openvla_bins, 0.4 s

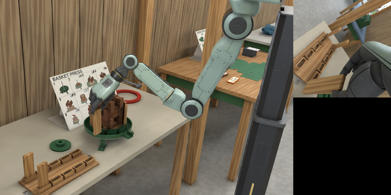R -222 54 1512, -39 72 57, -60 27 -75, 19, tips 20 31 148, 20 85 150, 8 54 76, -13 52 67. Base. Camera 930, 8 -91 -41

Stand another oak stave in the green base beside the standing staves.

186 113 184 132 126 132 8 128 128 128 128 128 128 128 128 128 128 128 128 128 128 128
